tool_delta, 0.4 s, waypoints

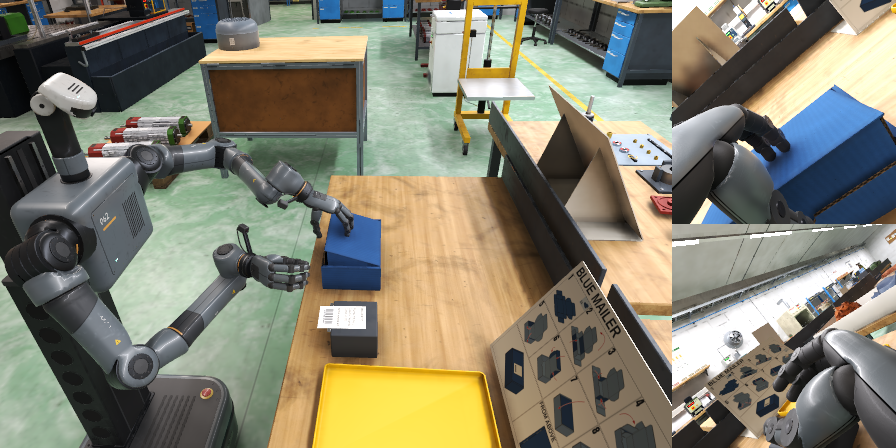R -105 676 881, 99 9 10, 12 -26 -96, 26, tips 17 26 123, 25 68 125, 6 68 124, -15 68 121. L -35 723 1108, 16 99 -1, -98 16 9, 69, tips 17 -5 124, 27 -89 124, 6 -91 124, -16 -84 121. Base. Camera 843, -2 53 85, 100 4 0

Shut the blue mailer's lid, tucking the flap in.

R500500500t500500500i500500500m500500500r500500500 L500509526497500500503t500502500i500498501m500500500r499492500 B500500500
